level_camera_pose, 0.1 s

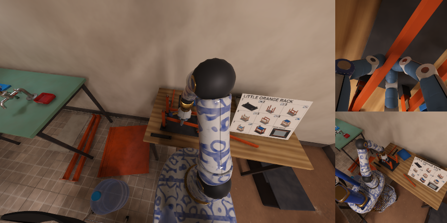R 105 683 409, -1 100 1, 27 -1 96, 4, tips 0 -17 145, 4 4 145, -6 4 144. Base. Camera 1556, 0 81 58, 100 0 0
R526671352499600501527499596004t500500500i500500500m500500500 B500500500

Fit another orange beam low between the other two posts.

R526671350499600501521500598029t500528483i470481470m530482472
